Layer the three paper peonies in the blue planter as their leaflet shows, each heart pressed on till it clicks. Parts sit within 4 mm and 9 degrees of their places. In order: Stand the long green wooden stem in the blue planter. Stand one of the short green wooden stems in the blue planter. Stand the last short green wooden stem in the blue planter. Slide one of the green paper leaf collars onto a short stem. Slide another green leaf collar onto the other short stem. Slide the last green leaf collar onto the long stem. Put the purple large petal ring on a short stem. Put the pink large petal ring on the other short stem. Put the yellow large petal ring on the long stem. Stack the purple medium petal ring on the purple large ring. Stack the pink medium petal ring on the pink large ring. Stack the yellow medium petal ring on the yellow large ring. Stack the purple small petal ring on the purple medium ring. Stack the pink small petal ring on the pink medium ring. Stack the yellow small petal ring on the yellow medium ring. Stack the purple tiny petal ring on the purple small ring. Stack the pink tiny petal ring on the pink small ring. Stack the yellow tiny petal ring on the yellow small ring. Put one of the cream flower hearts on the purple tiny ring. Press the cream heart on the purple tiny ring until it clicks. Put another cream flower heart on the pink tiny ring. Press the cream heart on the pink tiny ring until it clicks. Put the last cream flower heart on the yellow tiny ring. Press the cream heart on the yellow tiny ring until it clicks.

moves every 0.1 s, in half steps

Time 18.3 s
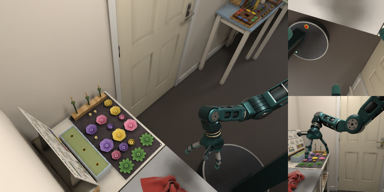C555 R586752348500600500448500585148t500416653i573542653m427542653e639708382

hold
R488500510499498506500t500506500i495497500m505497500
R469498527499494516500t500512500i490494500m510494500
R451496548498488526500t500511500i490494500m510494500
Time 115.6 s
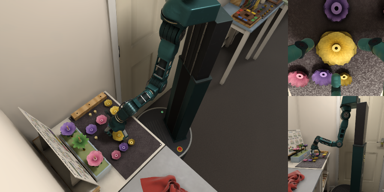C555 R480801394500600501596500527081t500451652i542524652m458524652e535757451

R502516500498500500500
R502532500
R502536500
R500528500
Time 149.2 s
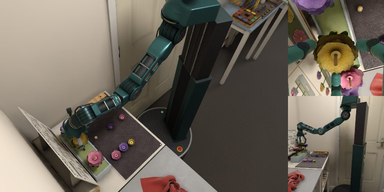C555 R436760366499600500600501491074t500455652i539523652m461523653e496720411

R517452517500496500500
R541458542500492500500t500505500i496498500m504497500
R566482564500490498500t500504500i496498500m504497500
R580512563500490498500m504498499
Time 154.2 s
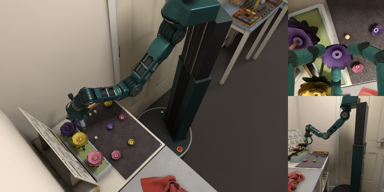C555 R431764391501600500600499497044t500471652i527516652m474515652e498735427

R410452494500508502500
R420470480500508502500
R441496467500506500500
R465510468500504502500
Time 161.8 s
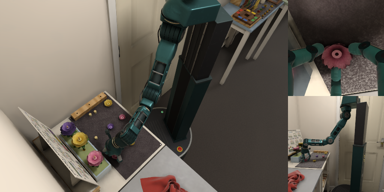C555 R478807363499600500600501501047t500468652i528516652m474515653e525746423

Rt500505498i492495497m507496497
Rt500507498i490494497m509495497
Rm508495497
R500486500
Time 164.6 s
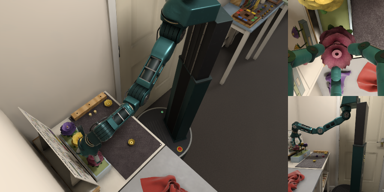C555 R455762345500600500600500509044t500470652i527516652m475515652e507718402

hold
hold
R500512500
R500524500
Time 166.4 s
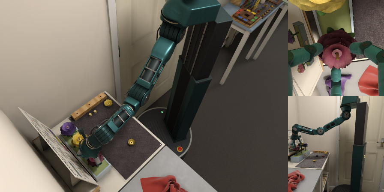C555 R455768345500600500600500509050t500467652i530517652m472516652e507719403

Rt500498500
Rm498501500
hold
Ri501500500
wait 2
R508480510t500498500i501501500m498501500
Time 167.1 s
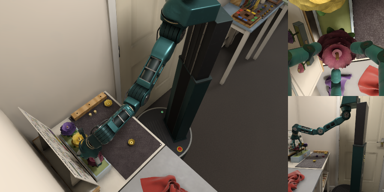C555 R455768345500600500600500509055t500464652i531518653m469518652e507719403

R520466524
R535476553500502500500
R542500582500504500500
R531516601500504500500
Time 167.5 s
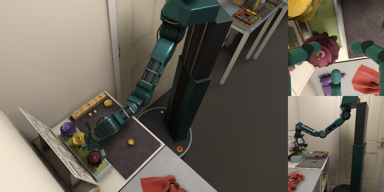C555 R462764355499600499600501508058t500463652i532518653m467519652e512730410

R516524608502504498500
R503530610502506498500
R499532609
R497530609502504498500
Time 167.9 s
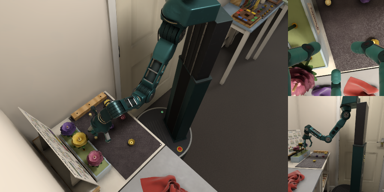C555 R464769378499600499600501504058t500462652i532518653m467519652e516744425

R495528609502504498500
R493528608502506500500
R493530608502506500500
R491532608
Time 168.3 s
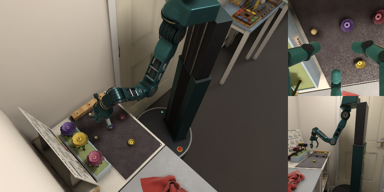C555 R463775398499600499600501501058t500462652i532518653m467519652e521752441

R492532606500504498500
R492534604500506500500
R492536604502506500500
R492538604502504500500
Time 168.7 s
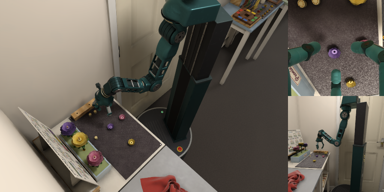C555 R461783423500600500600500497058t500462652i532518653m467519652e528757454

R492542602500504500500
R493552598500506500500
R494558590
R497560564502504500500
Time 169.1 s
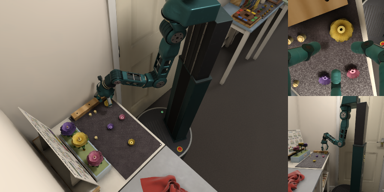C555 R460793444501600499600499494058t500462652i532518653m467519652e536759462

R497558538
R499536516502502502500
R499512504
hold
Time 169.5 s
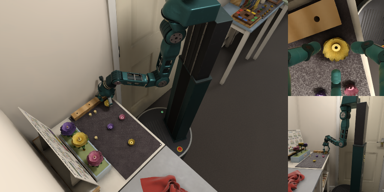C555 R459801449500600500600500493058t500462652i532518653m467519652e539759463

R500500500
R500502500
R500514500
R500526500
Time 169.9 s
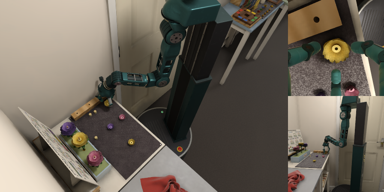C555 R459803449500600500600500493058t500462652i532518653m467519652e540759463

R500530500
R500526500500502500500
R500516500
R500506500500500500500
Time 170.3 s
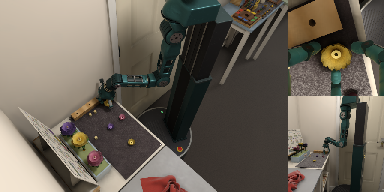C555 R459808449500600500600500492058t500462652i532518653m467519652e540759463

hold
hold
Rt500505500i495497500m504498500
Rt500509500
Rt500504500m504498500
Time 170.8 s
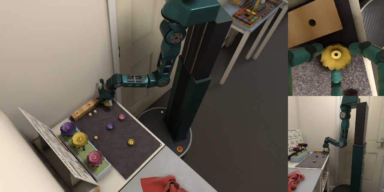C555 R459808449500600500600500492051t500467652i529517653m470517652e540759463

Rt500504500i496497500m504498500
Rt500503500m504498500
Rt500499500i499499500m501500500
Rt500502499i495497498m505497498
Rt500506498i490495496m509495497
R497488495t500507498i490494496m510494497
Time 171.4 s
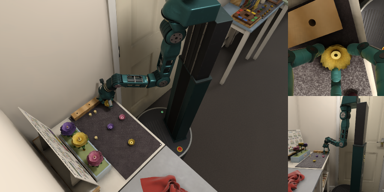C555 R459807449500600500600500492045t500470652i526515652m472516652e540759463

R495464485
R490446464
R484440438m509495497
R477438421
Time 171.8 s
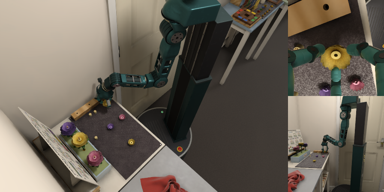C555 R457798442500600500600500492044t500471652i525514652m473516652e535758461

R474436414
R475436410
R477436411
R477434413
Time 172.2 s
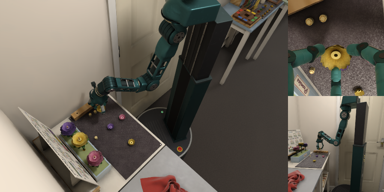C555 R452784424500600500600500492044t500471652i525514652m473516652e522755451

R475436412
R475436412
R475436410
R475438410
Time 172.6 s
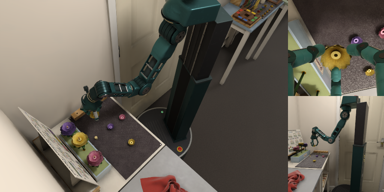C555 R447771405500600500600500492044t500471652i525514652m473516652e509747437

R475438408
R475440410
R475440408
R475442408
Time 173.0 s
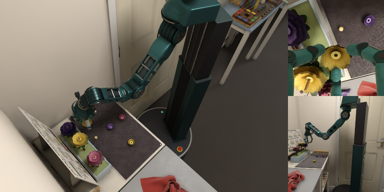C555 R441758385500600501600500492044t500471652i525514652m473516652e500733423

R474444406
R476462415
R481486432
R487502455
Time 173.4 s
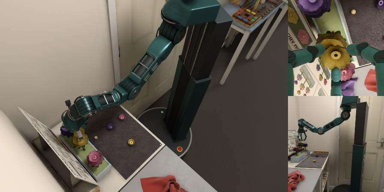C555 R437750369500600501600500492044t500471652i525514652m473516652e495718411

hold
R498502498i492496497m509494496
hold
hold
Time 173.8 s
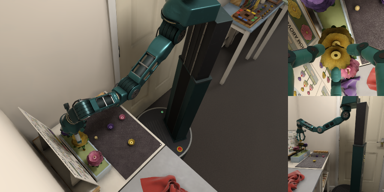C555 R435750365500600500600500492043t500471652i525515652m473516652e495716409

hold
R500504502
R500508502
R500510502
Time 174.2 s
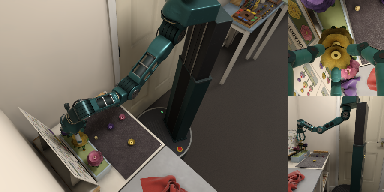C555 R435751365500600500600500492043t500471652i525514652m473516652e495716410

R500510502
hold
R500502500
hold
hold
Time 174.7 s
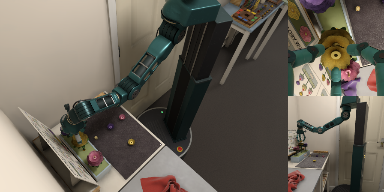C555 R435753366500600500600500492043t500471652i525515652m473516652e495717410

R500512500
R500524500
R500528500
R500522500
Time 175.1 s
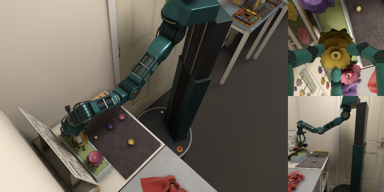C555 R435756365500600500600500492043t500471652i525515652m473516652e495718411

R500514500
hold
hold
hold
Rt500503499i496498499m504497499
